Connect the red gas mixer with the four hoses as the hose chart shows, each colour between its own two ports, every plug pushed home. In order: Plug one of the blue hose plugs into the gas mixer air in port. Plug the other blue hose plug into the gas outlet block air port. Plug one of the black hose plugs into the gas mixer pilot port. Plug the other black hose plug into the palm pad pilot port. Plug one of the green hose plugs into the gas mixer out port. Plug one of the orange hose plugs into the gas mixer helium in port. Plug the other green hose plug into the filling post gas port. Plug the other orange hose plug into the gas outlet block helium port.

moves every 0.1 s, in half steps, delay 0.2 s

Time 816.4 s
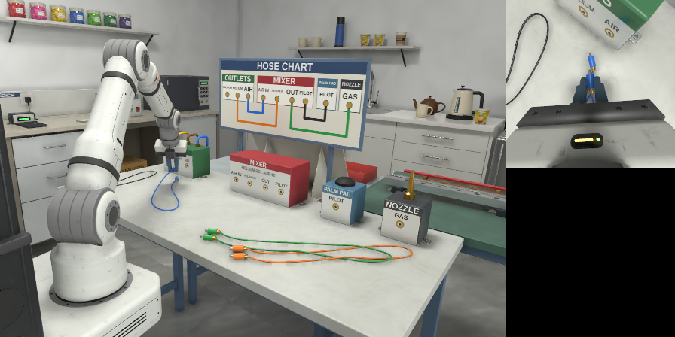C515 R425592592498592540600501503013e419491489

R594498413503546503500
R594500410500546500500
R593500411499546496500
R592502420498544494500
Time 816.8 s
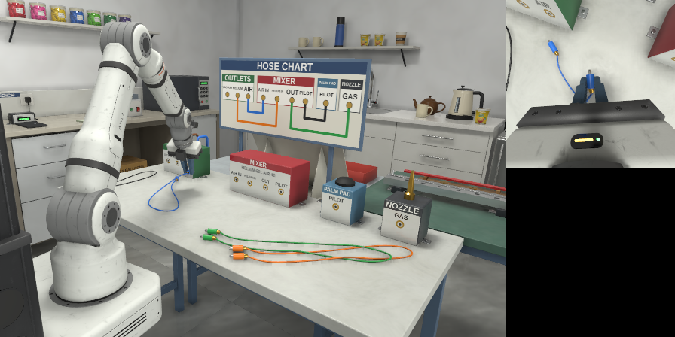C515 R443590575508591540596504472013e424482477

R586506435498540494500
R576514463499532496500
R562520491499520496500
R543522511499510498500
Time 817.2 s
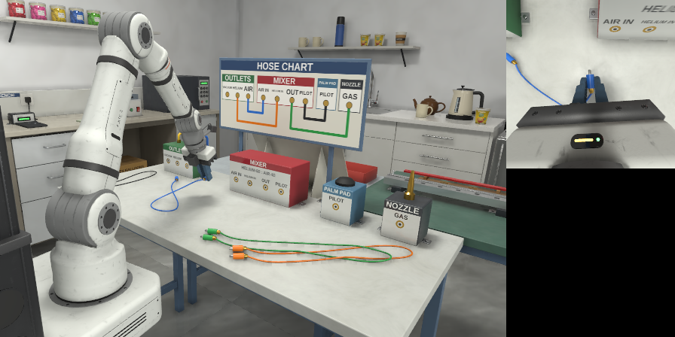C515 R461590559521591535583502445013e427479469

R529516520
R515510516
R508504509
R501500502502500499500
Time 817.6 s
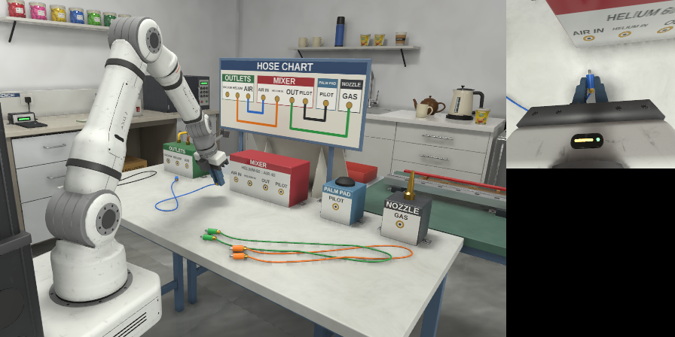C515 R471594559526591532578500437013e431481473

R500500500
hold
hold
hold
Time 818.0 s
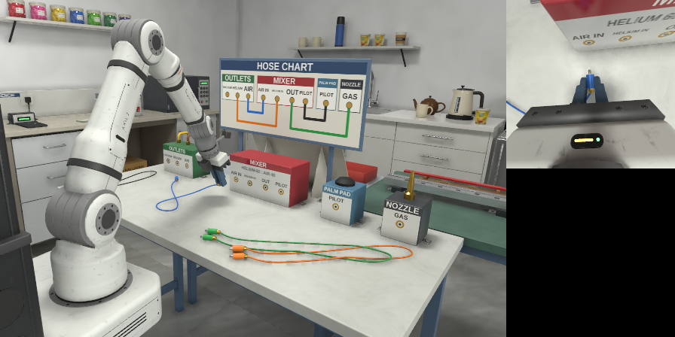C515 R472595560526591533578500437013e431482474

R503498503
R506498508
R515500516
R525500524499500498500
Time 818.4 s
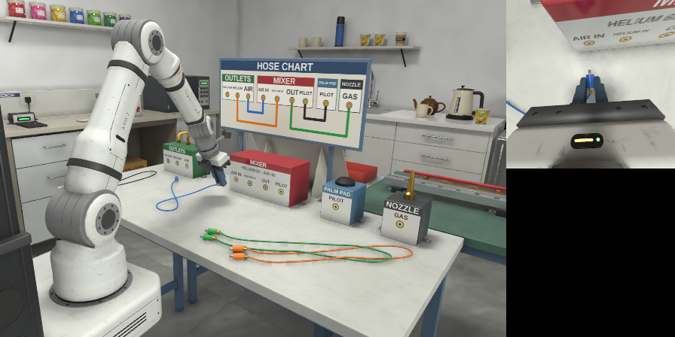C515 R472595561526591533578500437013e431482474

R531500529
R531500529
R526500525
R518500522
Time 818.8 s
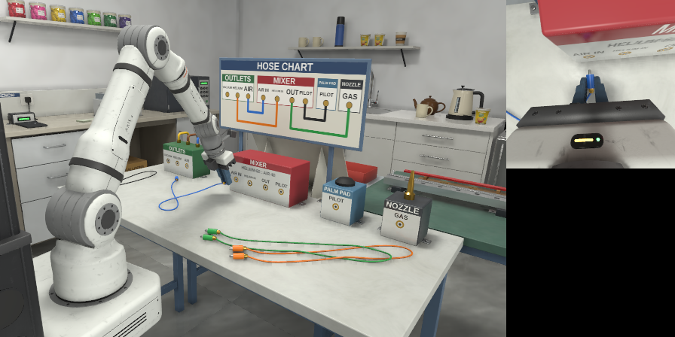C515 R477595566527591532578499437013e434485477

R514498517
R514498517
R514500517
R515500519
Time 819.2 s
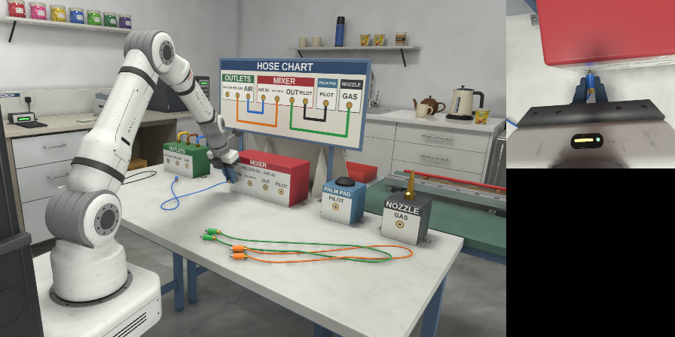C515 R481595569527591532578499437013e436487481

R515500519
hold
R510500512
hold
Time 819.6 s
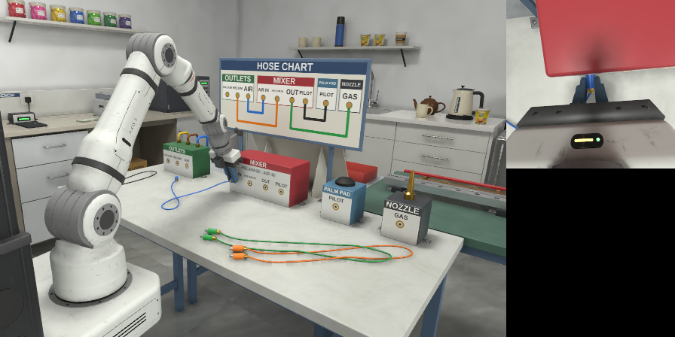C515 R482595571526591531578499437013e437489482

hold
R506500508
R504500505
R500500500
R497500497
R496500495502498499500
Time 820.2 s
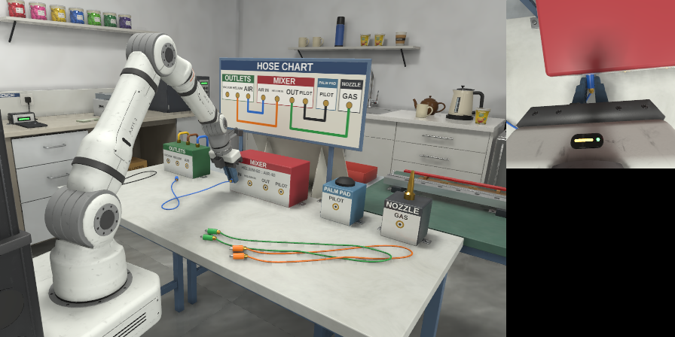C515 R482595571526591532578499437013e437488482

hold
hold
R496498495498500501517
hold
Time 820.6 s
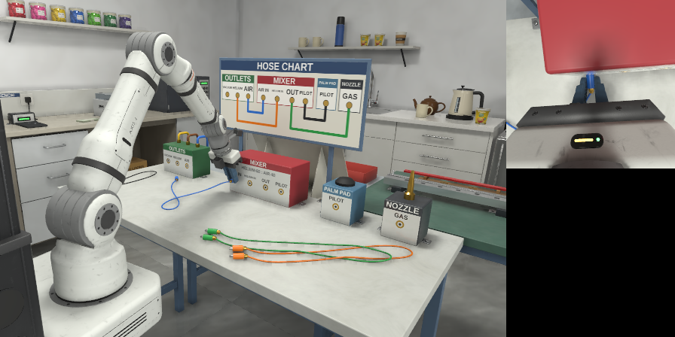C515 R482595571527590533578499438013e437488482

hold
hold
hold
hold
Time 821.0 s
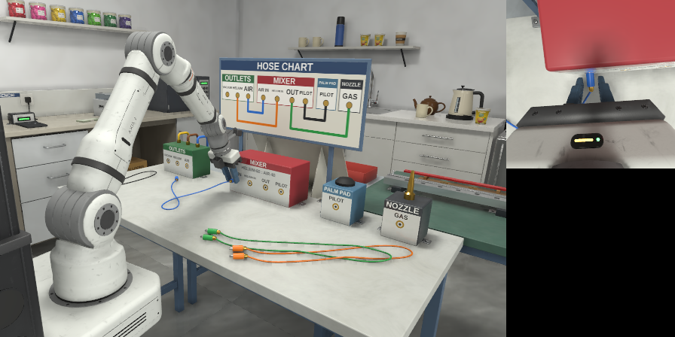C515 R481595570527591533578499438031e436488481

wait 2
R500498500
R499494498
R495482494
R487470490
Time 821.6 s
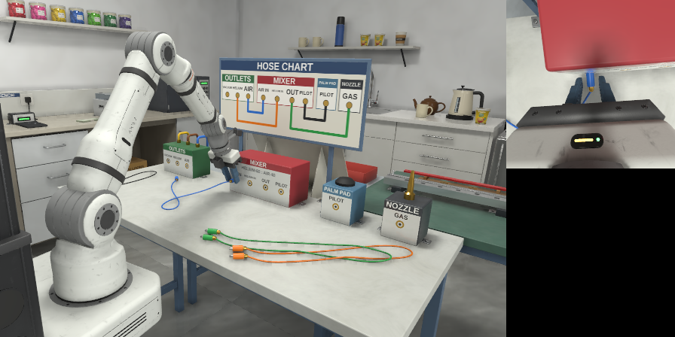C515 R481595570527591532578499438030e436488481

R471460493501496502500
R453460502500490503504
R427470521501482504500
R406484540502476506507
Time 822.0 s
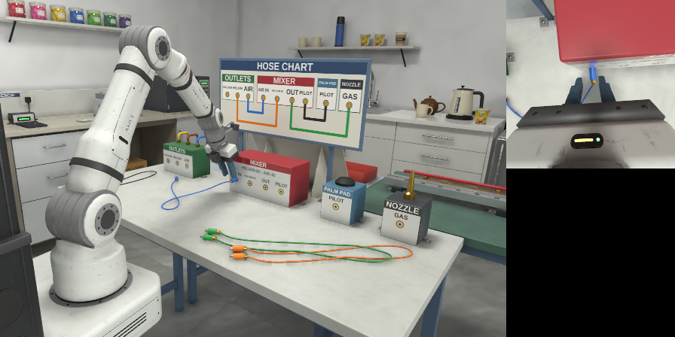C515 R478588569526591533579500439030e434485478

R389498554504472507500
R382504561504468507500
R378508566503466503500
R378508566503468497500
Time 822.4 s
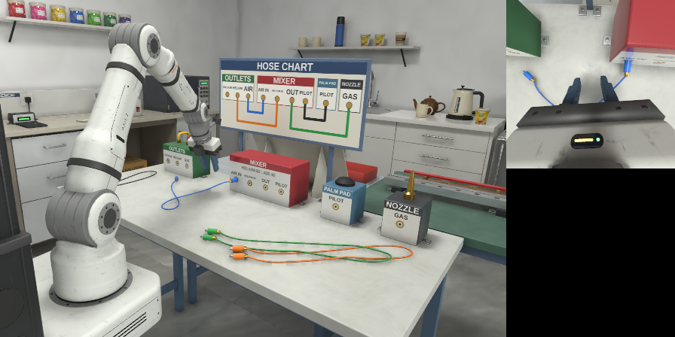C515 R458586577516591538588504453037e429484478

R383510565502470496500
R390512562501472494500
R413522555501478494500
R436532548501484494500
